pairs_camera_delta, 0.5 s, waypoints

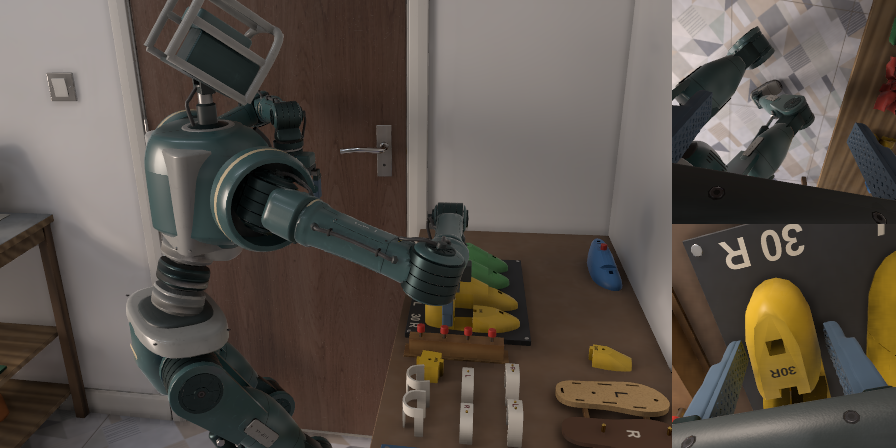R 234 183 1387, 4 93 36, 19 -36 91, 62. L -102 -50 1573, 5 93 36, 96 6 -28, 110. Base. Camera 716, -4 -93 -36

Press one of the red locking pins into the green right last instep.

R: position x=-17 y=-61 z=-46 rotation rx=-0.1 ry=-5.8 rz=-2.4 grip=-33 | L: position x=+1 y=+0 z=+0 | base forward=+0 left=+0 turn_left=+0.0
